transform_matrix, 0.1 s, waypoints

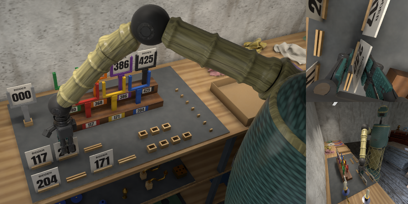R 845 29 82, 0 -1 -100, 85 -53 1, 29. Base. Camera 152 632 1121, 35 -67 -66, -85 -52 8
matrix: 0.528 0.849 0.004 0.845 0.849 -0.528 -0.007 0.029 -0.005 0.007 -1.000 0.082; gripper: 0.029
base: 0.000 0.000 0.000

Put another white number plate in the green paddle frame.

matrix: 0.519 0.855 0.010 0.844 0.855 -0.519 -0.004 0.030 0.002 0.011 -1.000 0.081
base: 0.001 0.000 0.000
